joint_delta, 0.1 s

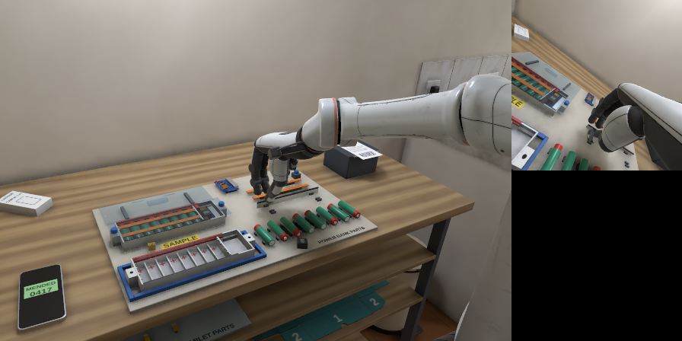R joints -11 -13 124 5 25 -19, 576 143 895, 18 6 -98, 94 27 19, 11, tips 21 50 177, 34 83 178, 9 83 178, -14 57 94, -30 55 84. Torso joints 294. Base. Camera -213 385 1360, 86 -23 -45, -24 -97 4

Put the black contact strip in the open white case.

R571553445582547349501t500500500i500500500m500500500r500500500l500500500 B500500500
